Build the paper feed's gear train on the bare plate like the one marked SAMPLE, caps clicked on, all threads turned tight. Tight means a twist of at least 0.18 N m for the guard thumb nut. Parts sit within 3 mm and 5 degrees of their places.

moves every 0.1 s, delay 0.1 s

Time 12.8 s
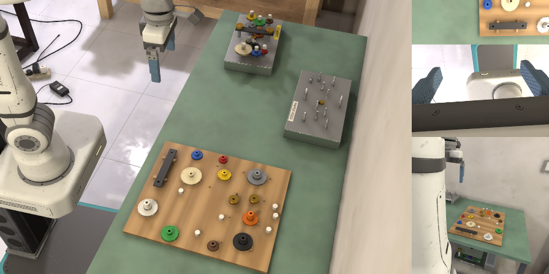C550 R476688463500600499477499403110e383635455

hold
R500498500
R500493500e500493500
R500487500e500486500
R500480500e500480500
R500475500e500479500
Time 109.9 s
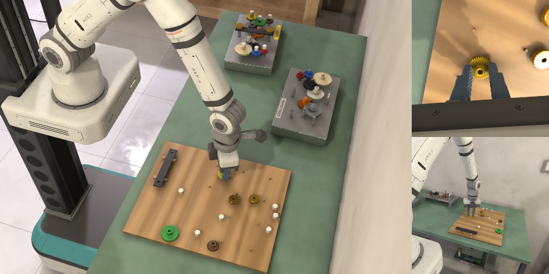C550 R513759433500600500515500401022e468624459

hold
R500499501500500500478
hold
hold
hold
hold
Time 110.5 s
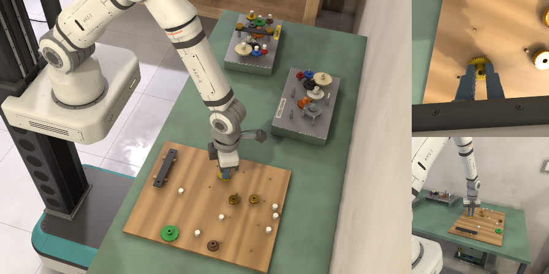C550 R514759433500600500515500401013e469624459

hold
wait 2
R500487500
R502474501
R513465508
R526466517
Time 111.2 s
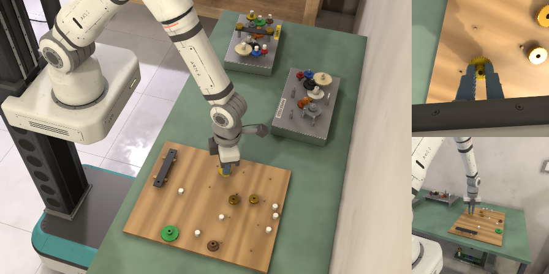C550 R514753434500600500515500401012e466621461

R540474524
R547483529
R550489530
R550489531
R549489531
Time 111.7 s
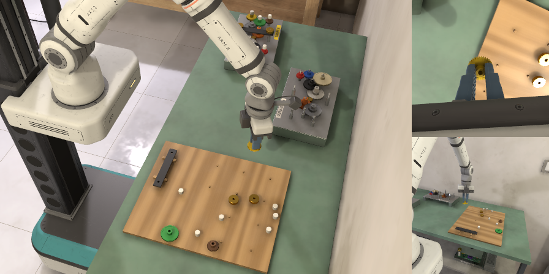C550 R536742447499600500515500401012e470621470

R550488530
R550489530
R550490530
R549494531
R548497530
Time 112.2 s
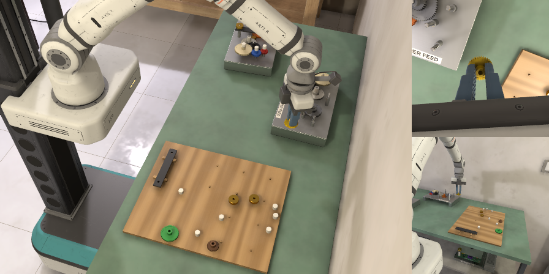C550 R562736462500600500515500401012e482630478

R542501526
R533503520
R519504511
R507503504
hold
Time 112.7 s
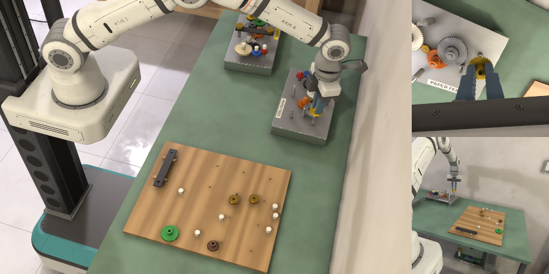C550 R579737472500600500515500401012e494643483

R499500500
hold
hold
R499506500
R498512500
R499512500
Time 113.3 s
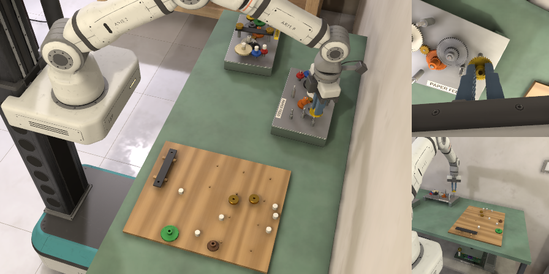C550 R579739472500600500515500401012e494644483

R500508500
R500506500
R499506500
R500505500
hold
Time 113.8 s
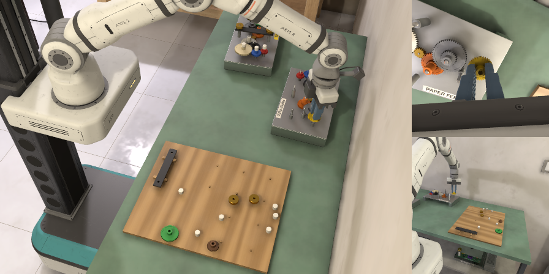C550 R579743472500600500515500401012e495646483

hold
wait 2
R500506500
R500512500
R500513500
R500508500
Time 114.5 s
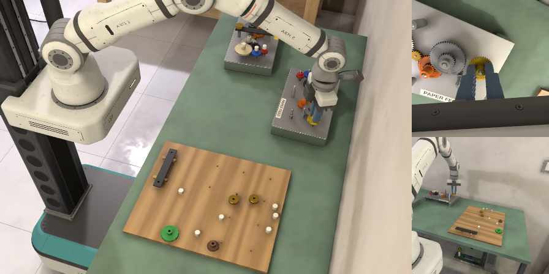C550 R579747472500600500515500401012e496647483

hold
hold
R500502500500500500510
hold
hold
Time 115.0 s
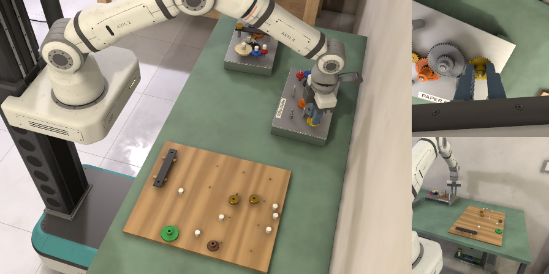C550 R579748472500600500515500401020e496648483

hold
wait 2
R499488500
R498476498
R490467491
R479470482500502500500
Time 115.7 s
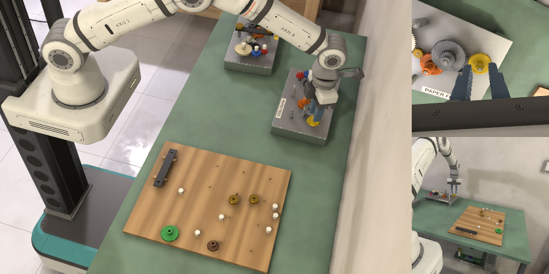C550 R578742472500600500515500401022e495646483

R468483473500504500500
R460498466500505500500
R456507463500505500500
R456508462500504500500
R456508463500504500500
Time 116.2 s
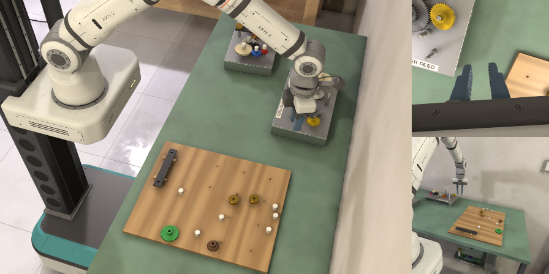C550 R560738456501600500508500400022e484632477

R456508463500505501500
R456507463500505501500
R456507463500504500500
R456507463499504500500
R456508463499505500500
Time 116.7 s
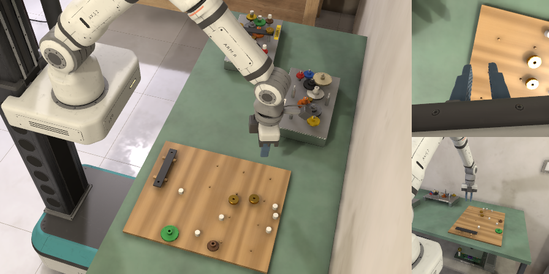C550 R537742437501600501500501400022e473624467

R457508463500505501500
R457508463500505501500
R456508463500505500500
R456508463499505500500
R456507463499504500500
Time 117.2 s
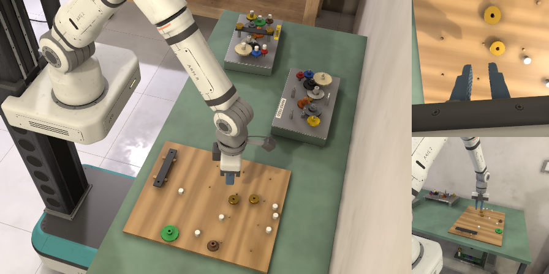C550 R514746418501600501491501400022e463620457

R456507463500504501500
R456507463500505501500
R456508463500505500500
R457508463499504500500
R458508465499504500500
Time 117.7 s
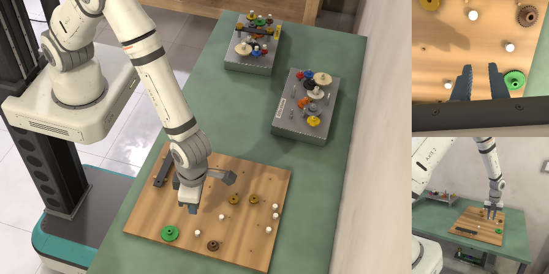C550 R491750400501600501483501401022e453620446

R467506472500504501500
R477504481500503501500
R488501490
hold
hold
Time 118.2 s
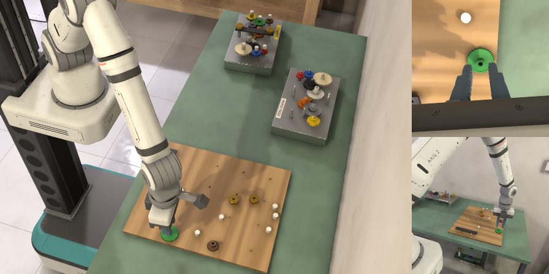C550 R478752389500600500479500402022e446622438

hold
R501507500
R500514500
R500517500
R500514500
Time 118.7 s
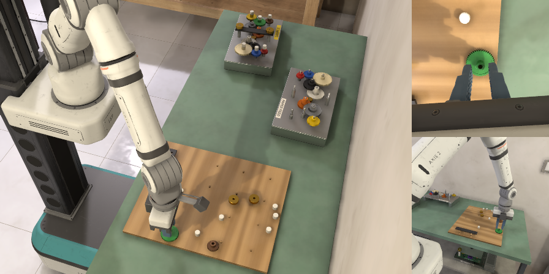C550 R478756389500600500479500402022e447623437

R500508501
R500504500
hold
hold
R500500500500500500478
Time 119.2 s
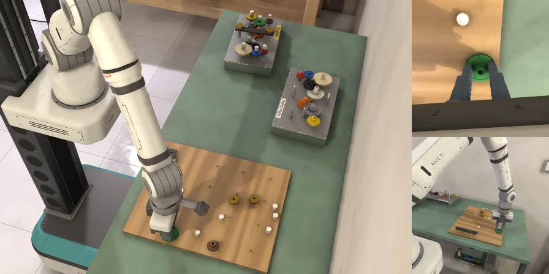C550 R478759389500600500479500402022e448626435

hold
hold
hold
hold
hold
R500488500
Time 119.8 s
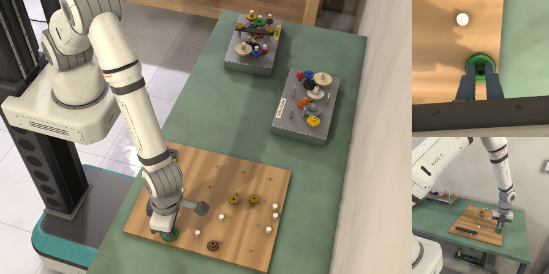C550 R478759389500600500479500402012e448626435

R502476502
R510467511
R521468522
R532477531
R538488537
